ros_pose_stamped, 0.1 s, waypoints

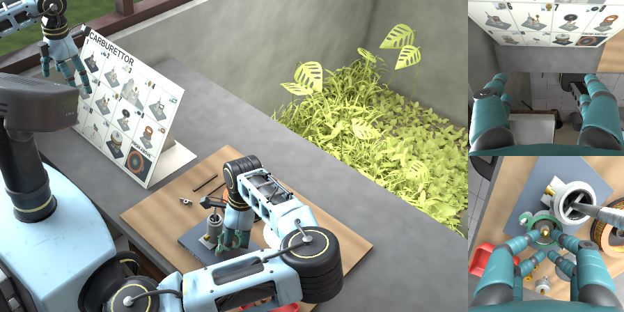R 430 -123 79, 0 0 -100, 83 56 0, 13, tips 19 -16 130, 19 13 131, -19 10 129, -19 -8 129. L 371 432 274, 0 0 -100, 0 -100 0, 112, tips 19 66 131, 19 -66 131, -19 -66 131, -19 66 131. Base. Camera -143 -593 1054, 55 48 -69, 69 -73 4
right_pose: {position: {x: 0.4300, y: -0.1226, z: 0.0787}, orientation: {x: 0.468, y: 0.884, z: -0.001, w: 0.001}}
right_gripper: {position: 0.0127}
right_thumb: {thumb_x: 0.0186, thumb_y: -0.0156, thumb_z: 0.1305}
right_index: {index_x: 0.0186, index_y: 0.0133, index_z: 0.1310}
right_middle: {middle_x: -0.0186, middle_y: 0.0096, middle_z: 0.1291}
right_ring: {ring_x: -0.0186, ring_y: -0.0080, ring_z: 0.1291}
left_pose: {position: {x: 0.3708, y: 0.4322, z: 0.2742}, orientation: {x: 1.000, y: 0.000, z: -0.001, w: 0.001}}
left_gripper: {position: 0.1117}
left_thumb: {thumb_x: 0.0186, thumb_y: 0.0661, thumb_z: 0.1310}
left_index: {index_x: 0.0186, index_y: -0.0661, index_z: 0.1310}
left_middle: {middle_x: -0.0186, middle_y: -0.0661, middle_z: 0.1310}
left_ring: {ring_x: -0.0186, ring_y: 0.0661, ring_z: 0.1310}
base: {forward: 0.0000, left: 0.0000, turn_left: 0.000}

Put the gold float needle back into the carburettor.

right_pose: {position: {x: 0.4293, y: -0.1229, z: 0.0832}, orientation: {x: 0.468, y: 0.884, z: 0.000, w: -0.002}}
right_gripper: {position: 0.0140}
right_thumb: {thumb_x: 0.0186, thumb_y: -0.0154, thumb_z: 0.1305}
right_index: {index_x: 0.0186, index_y: 0.0153, index_z: 0.1310}
right_middle: {middle_x: -0.0186, middle_y: 0.0126, middle_z: 0.1301}
right_ring: {ring_x: -0.0186, ring_y: -0.0130, ring_z: 0.1301}
left_pose: {position: {x: 0.3707, y: 0.4315, z: 0.2746}, orientation: {x: 1.000, y: 0.000, z: -0.001, w: 0.000}}
base: {forward: 0.0002, left: -0.0003, turn_left: 0.000}
